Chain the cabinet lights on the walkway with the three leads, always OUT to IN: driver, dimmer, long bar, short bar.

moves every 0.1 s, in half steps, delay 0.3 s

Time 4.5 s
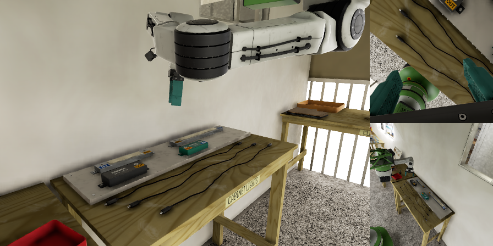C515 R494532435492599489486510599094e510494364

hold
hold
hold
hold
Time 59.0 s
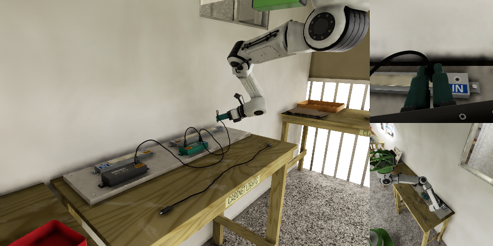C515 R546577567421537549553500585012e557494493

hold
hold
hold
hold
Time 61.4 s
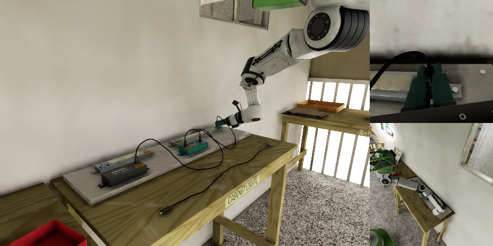C515 R546589580421537549552499585012e572510494

hold
hold
R504520494495500493500
R503512497496500495500
R501504497497500497500
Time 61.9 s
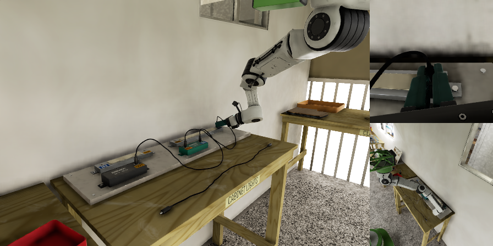C515 R546590580421537549552500585012e572510494

R498498501500500500500
R498496501
hold
hold
R498496501500500500513
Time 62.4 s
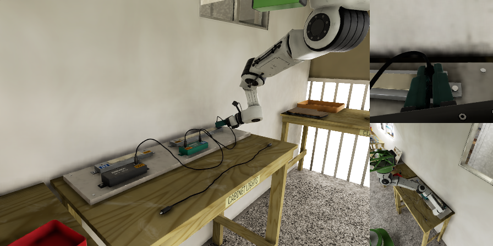C515 R546590580421538549553500585012e572510494

R498498501
hold
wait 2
R504500499
R510494494502498493500
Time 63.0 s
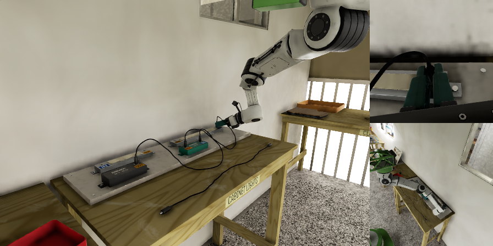C515 R546589580421538549552500585021e572510494

R519486488503492486500e485474506
R528474478503484475500
R538462470503478464500
R543448460504476455500
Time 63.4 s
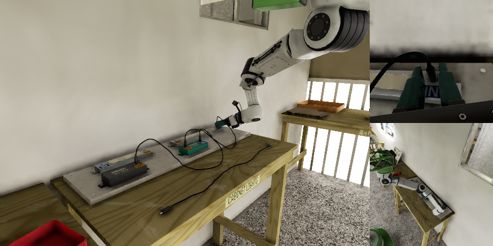C515 R547588579422540548551497586025e570507494

R546440452506474453500
R548438445506474453500
R547442439506472453500e429454471
R546450431506472453500e435466469
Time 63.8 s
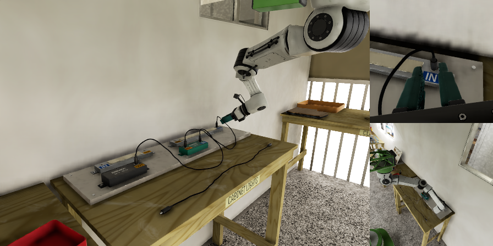C515 R556580572429559538535483592025e557496493

R547458428506472453500e431480460
R548468424506474453500e433500455
R548478419506474453500e433510449
R549490417506472453500e439522446
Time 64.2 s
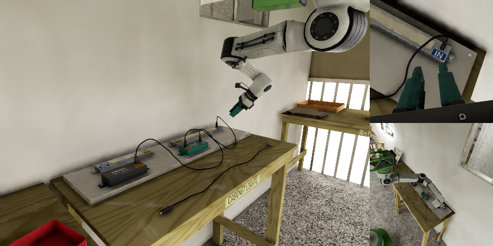C515 R566568559446579529508470595025e543489486

R550500419506472453500
R551512420506472453500
R553522422506474453500
R553534426506474453500
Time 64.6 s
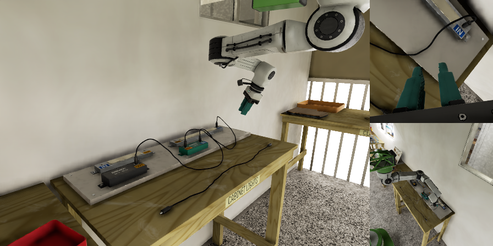C515 R577564542470592525479468592025e530493474

R553542432506474453500e469582420
R551554444506474453500e480588415
R549562455506474453500e492596411
R544562475506474455500e505596412
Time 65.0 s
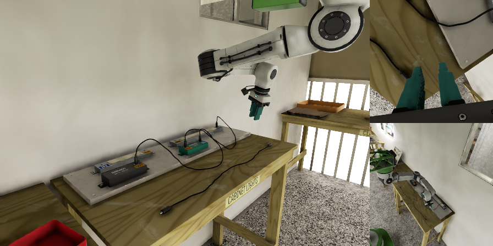C515 R588570526498596527451476584025e522509459

R537556490506476459500e512584420
R524544501505482468500
R513530506503490480500
R506514504501496491500
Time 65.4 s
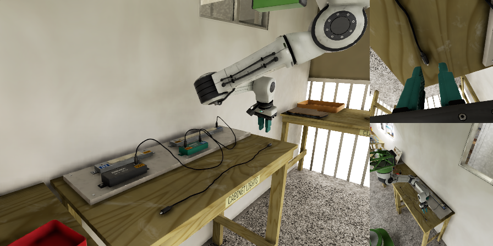C515 R598582518524591534431492572025e523528441

R503504501501498497500
hold
hold
R503510503
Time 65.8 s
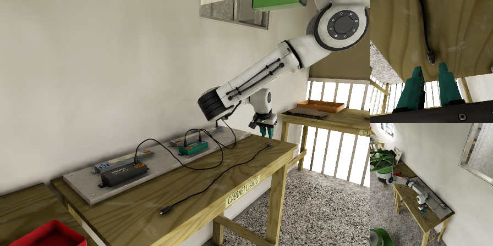C515 R601588519533587537425500566025e525533436

R507520508
R515534516
R520542518
R520542518
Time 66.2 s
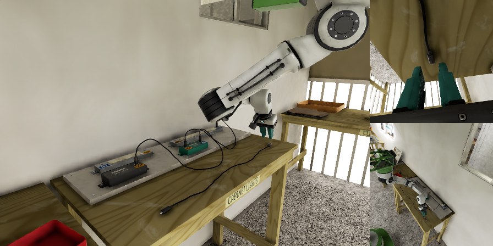C515 R601589519533586538425500566025e526535437

R514534514
R510524509
R507518506
hold
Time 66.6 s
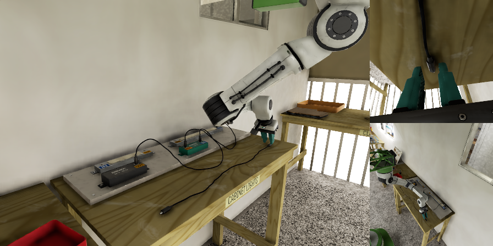C515 R604598523533587538425500566025e531538440

hold
hold
R500500500500500500476
hold
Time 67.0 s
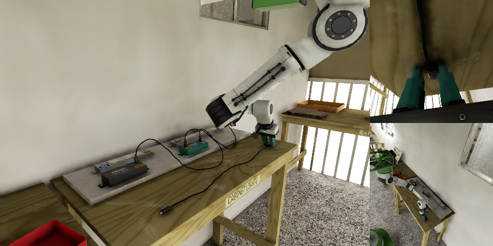C515 R606601524533587538425500566025e532540441

hold
hold
hold
hold
hold
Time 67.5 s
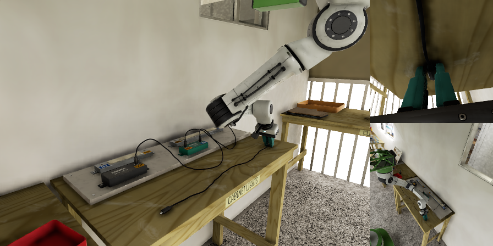C515 R606601524533587538425500566012e532540441

hold
R498484501497502503500
R494464500493502509500
R482440498487504516500e481448552
R471422496481506522500
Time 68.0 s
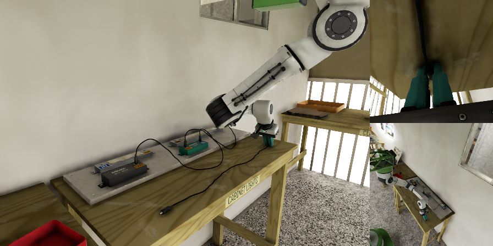C515 R606600524533587537425500567011e532539441

R451412495478506528500
R435410493477506530500
R420418492477506530500
R411428491477506530500
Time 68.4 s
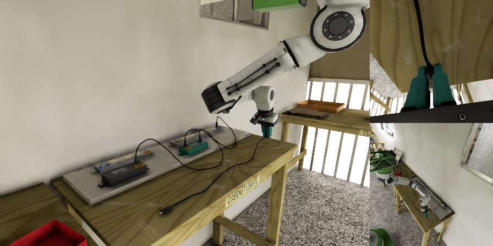C515 R599585524520595525428497569011e527525453

R406440489475506529500
R401448489475506529500e484422519
R398458490477508530500e483426511
R395464489477508530500
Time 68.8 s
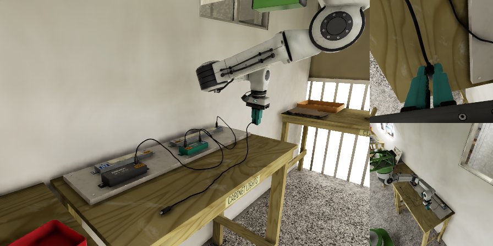C515 R581569522499600508432494573011e522508459

R395474489477506530500
R395482489477506530500
R395490489477506530500
R395496489477506530500e504448516
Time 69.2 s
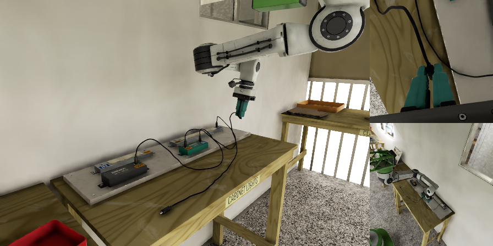C515 R559562519478597491438493578011e519495461

R397504488477506530500e507446519
R398508490477506530500e508462516
R399518489477506530500
R402526490477508530500
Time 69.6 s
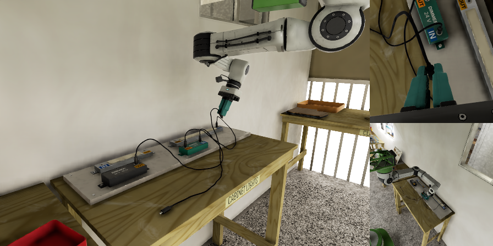C515 R536561516457587477443494582011e519485463

R405536492479508529500
R409542492479506529500
R420546492479506529500
R433546493480508527500
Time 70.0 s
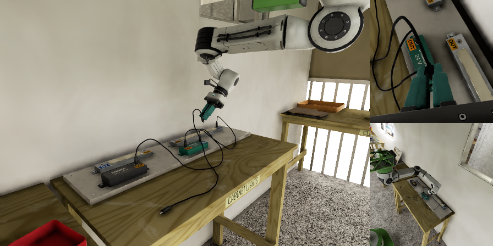C515 R515566514439571466448496585011e522486467

R454540496484506519500
R471528498490504512500
R489514498
R497506499
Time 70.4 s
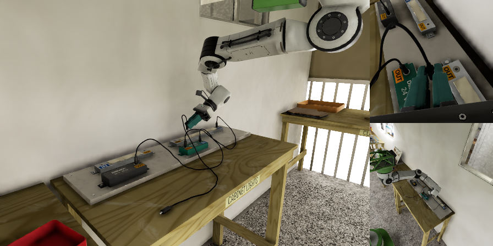C515 R500575513426553459452500588011e528494472

hold
hold
hold
hold
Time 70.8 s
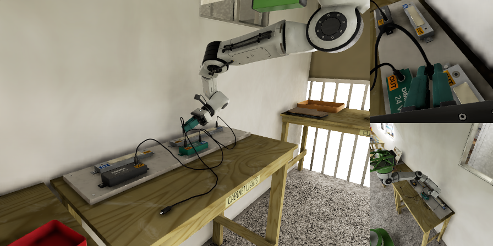C515 R498577513424550459453500588011e529496473

R490502506
R476504516
R461512526e522514517
R454518531
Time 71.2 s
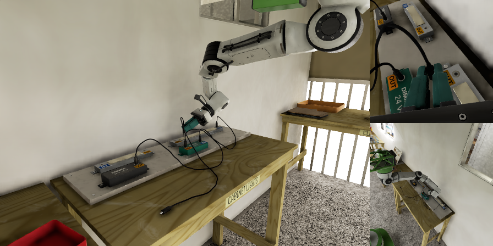C515 R498578513424550459453500588011e530497473

R465528526
R478534515501502502500
R490530506
R497522503
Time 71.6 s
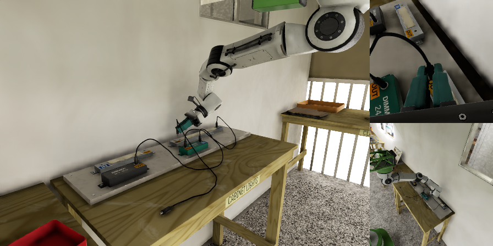C515 R489582519424550459452500588011e535502477

R500516500
R502514499501500497500
R504516499
R504516499501500497500
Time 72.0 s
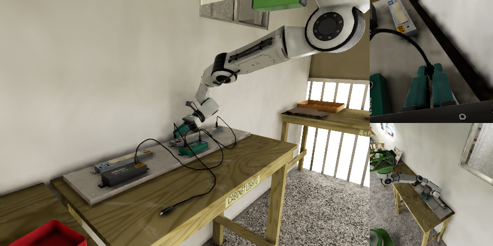C515 R488587519423550459453500588011e539507478

R506520498500500496500
R505526496
R507530495502500493500
R507534495501500491500
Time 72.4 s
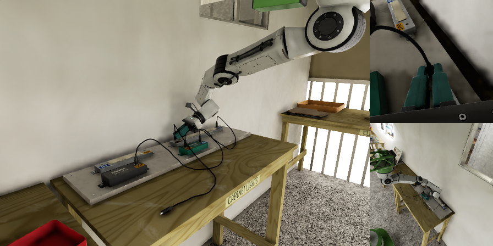C515 R488588520424550459453499588011e540508479

R507534495
hold
hold
hold
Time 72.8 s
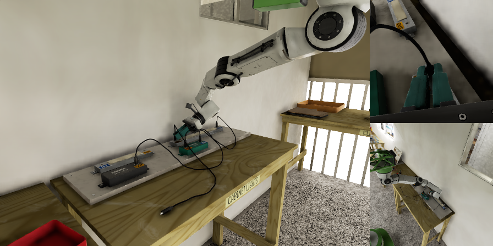C515 R488589520423549459452500588011e542509479

R508536493502502489500
R510540492503502486500
hold
hold
R506528493501500491500
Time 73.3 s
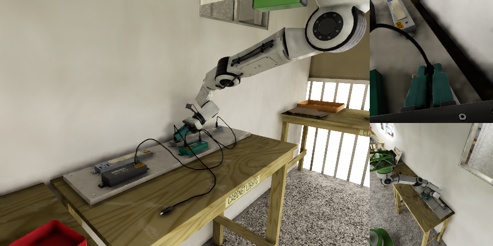C515 R488590520423550459453499588011e541509479

R505516496502500493500
R501506497500500496500
R497498499499500498500
R497496499
hold
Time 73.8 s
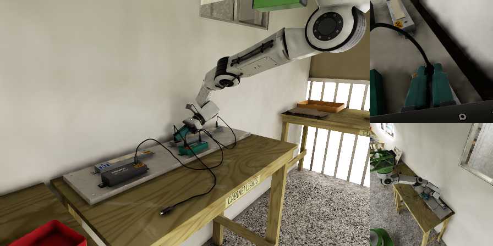C515 R488590520423550460453500588011e541509479

hold
R498496501500498500513
R498498501
hold
